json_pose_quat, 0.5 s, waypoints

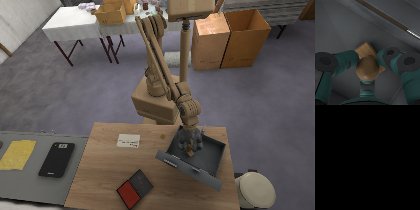R 450 371 1018, 41 19 -89, -5 -97 -23, 29, tips 0 -24 119, 22 13 119, -22 13 119. Camera 715 391 1760, -49 -30 -82, -39 92 -10
{"arm": {"position": [0.450, 0.371, 1.018], "rotation": [0.107, -0.971, 0.047, -0.208], "gripper": 0.029, "thumb": [0.000, -0.024, 0.119], "index": [0.022, 0.013, 0.119], "middle": [-0.022, 0.013, 0.119]}}

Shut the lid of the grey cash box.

{"arm": {"position": [0.448, 0.369, 1.024], "gripper": 0.062, "thumb": [0.000, -0.041, 0.120], "index": [0.035, 0.020, 0.120], "middle": [-0.036, 0.021, 0.120]}}
